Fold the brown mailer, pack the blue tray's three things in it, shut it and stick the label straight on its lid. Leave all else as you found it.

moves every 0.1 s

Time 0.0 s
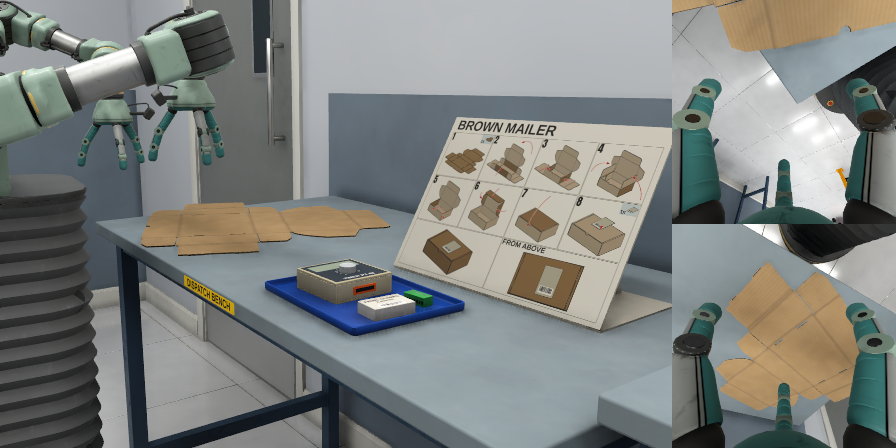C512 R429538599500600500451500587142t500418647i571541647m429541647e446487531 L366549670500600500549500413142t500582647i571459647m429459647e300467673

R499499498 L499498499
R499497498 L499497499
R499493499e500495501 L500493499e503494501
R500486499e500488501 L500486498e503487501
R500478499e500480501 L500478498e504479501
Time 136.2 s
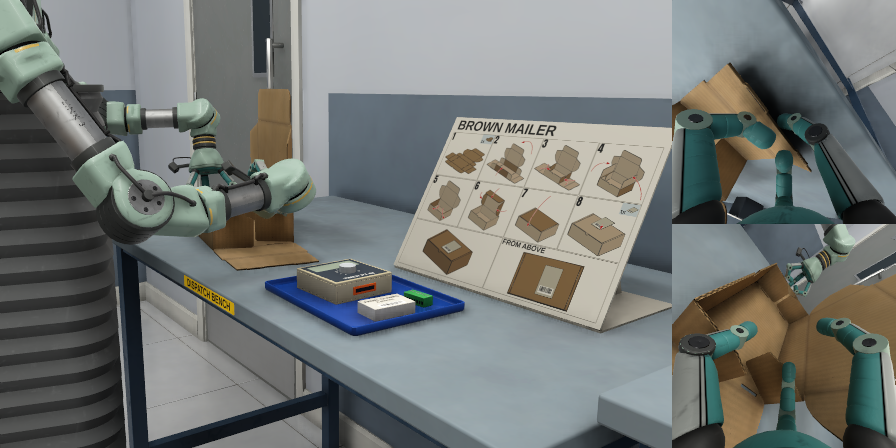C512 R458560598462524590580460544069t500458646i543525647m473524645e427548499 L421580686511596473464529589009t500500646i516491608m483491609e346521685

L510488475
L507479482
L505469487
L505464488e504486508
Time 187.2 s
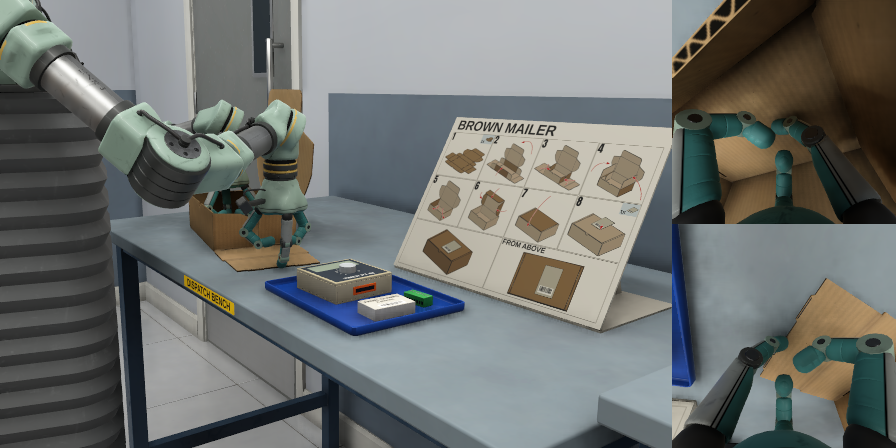C512 R475581553498600506463494593011t500497648i516510608m484509608e443531489 L442582632505600492465510593015t500492641i517491608m483490609e375536663

Rt500503499 Lt500543516
Rt500503498 Lt500542516
Rt500504498 Lt500542516
R498501505 Lt500543516
R497498506t500505498
R497496507t500505497 Lt500543516
R497493507t500506497 Lt500544516
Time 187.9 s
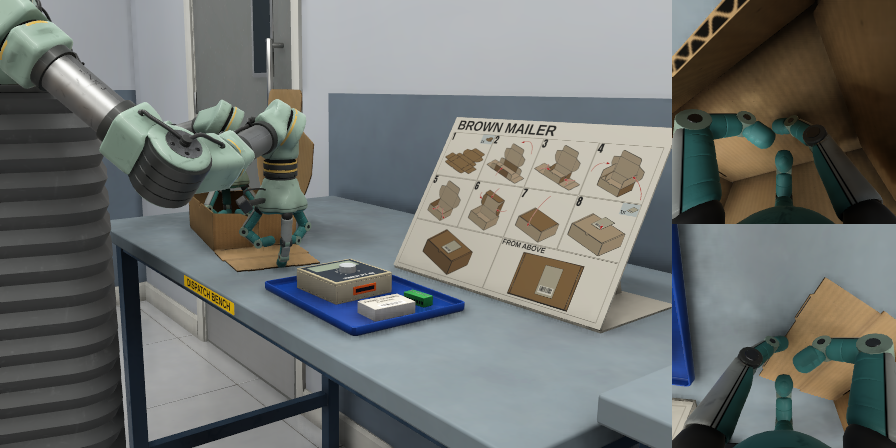C512 R475581553498600506464494593011t500497649i516510608m484509608e443531489 L442582632505600492465510593014t500493641i517491608m483490609e375536663

R497491507
R497488506t500508495 Lt500543517
R497488507t500510495
R497487507t500511494
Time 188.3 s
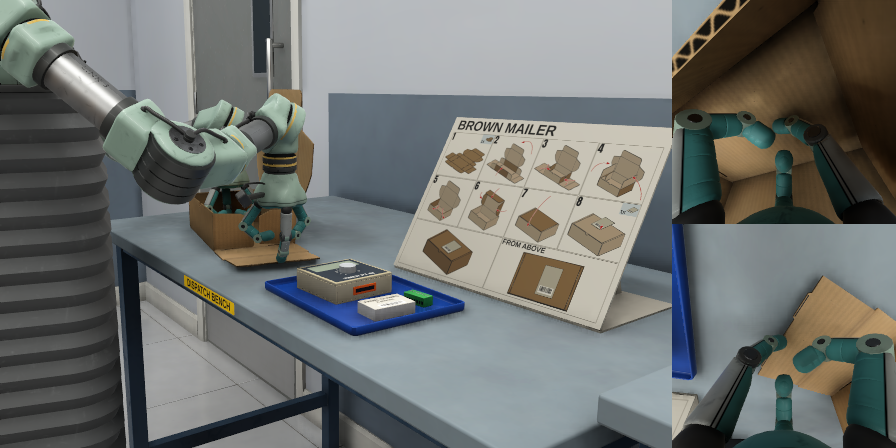C512 R475578554498600506464494593013t500495649i516510608m484509608e444529489 L442582632505600492465509593014t500493641i517491608m483490609e375536663

R496487508t500512493 Lt500543516
R496486509
R495485511t500513492
R495484512t500514492
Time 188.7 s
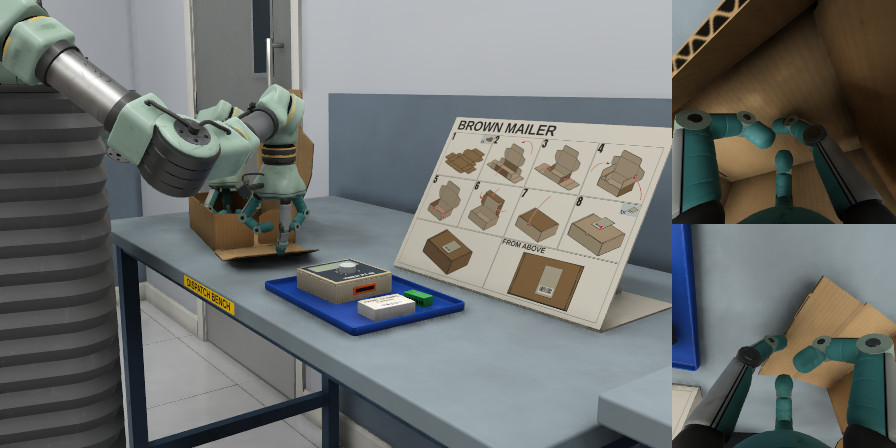C512 R475574555498600505464494593012t500496649i516510608m484509608e446527490 L442582632505600492465509593014t500493641i517491608m483490609e375536663

R494482515t500515491 Lt500544516
R493480517
R491479521t500515491
R490480524t500515490 Lt500543516
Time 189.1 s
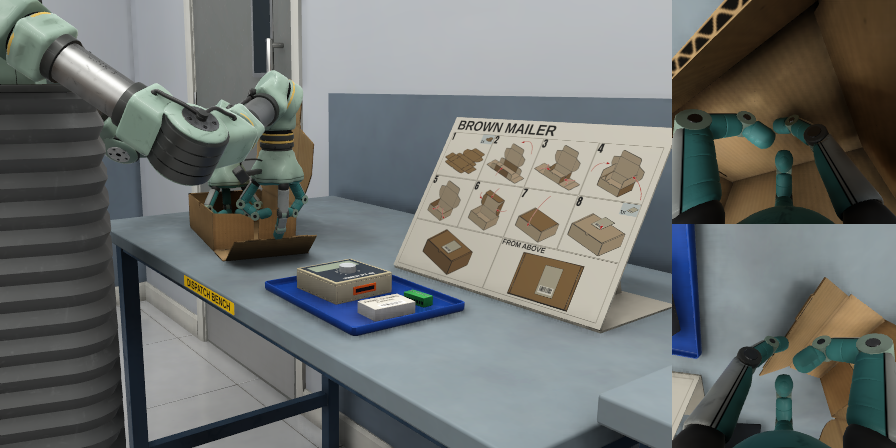C512 R474568557498600505464494593010t500499647i516510608m484509608e450523491 L442582632505600492465509593013t500494641i517491608m483490609e375536663

R489483527t500514491 Lt500542516
R489487527e505496519
R492491519t500499502e503498514
R496494510t500491507
